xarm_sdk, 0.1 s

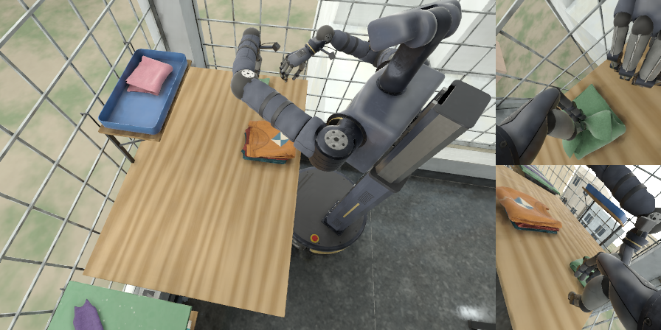R 455 -128 82, 10 24 -97, 37 89 26, 31, tips 15 24 124, 21 70 125, 4 70 125, -13 70 122, -28 72 109. L 587 -38 62, -21 36 -91, -46 78 41, 1, tips 14 -35 125, 21 -50 125, 4 -51 125, -13 -47 122, -28 -49 109. Base. Camera -18 641 934, 32 -32 -89, -73 -68 -2
right.set_servo_cartesian([455.1, -128.1, 81.6, 165.0, -0.2, 157.4])
right.set_gripper_position(273)
right.move_thumb(15.3, 23.9, 124.0)
right.move_index(20.6, 69.7, 125.1)
right.move_middle(4.2, 69.8, 125.2)
right.move_ring(-12.6, 69.9, 121.7)
right.move_little(-27.6, 71.7, 108.8)
left.set_servo_cartesian([587.2, -38.2, 62.0, 155.5, 0.0, -149.3])
left.set_gripper_position(9)
left.move_thumb(13.8, -34.6, 124.9)
left.move_index(21.4, -49.8, 125.5)
left.move_middle(3.8, -51.4, 125.0)
left.move_ring(-12.7, -47.4, 122.0)
left.move_little(-27.6, -49.2, 109.2)
base.move(0.0, 0.0, 0.0)

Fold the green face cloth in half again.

right.set_servo_cartesian([455.1, -127.9, 81.6, 164.9, -0.2, 157.4])
right.set_gripper_position(272)
right.move_thumb(14.8, 23.7, 124.2)
right.move_index(21.4, 69.8, 125.1)
right.move_middle(4.0, 70.2, 125.1)
right.move_ring(-12.4, 69.3, 121.4)
right.move_little(-28.1, 71.4, 109.4)
left.set_servo_cartesian([590.4, -44.3, 55.1, 154.4, 0.0, -149.8])
left.set_gripper_position(0)
left.move_thumb(19.0, -71.3, 107.3)
left.move_index(19.0, -29.3, 115.8)
left.move_middle(4.7, -42.2, 120.3)
left.move_ring(-12.6, -47.2, 121.9)
left.move_little(-27.5, -49.7, 109.1)
base.move(0.2, 0.0, 0.0)
